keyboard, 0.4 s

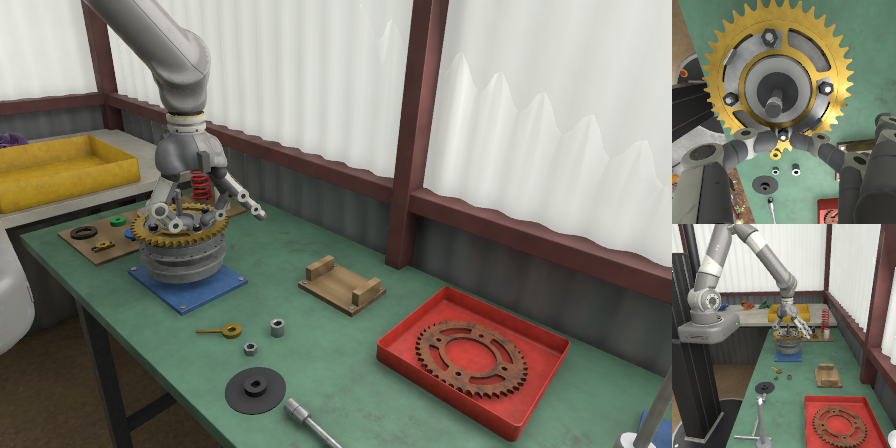R -236 363 720, 0 100 0, 77 0 63, 13, tips 0 -20 158, 30 118 162, 0 17 160, -30 115 165. Base. Camera 1243, 2 44 90, 100 -5 0

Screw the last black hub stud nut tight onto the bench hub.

> a1 w1 q48 x1 index 0 2 -2 ring 0 5 -4
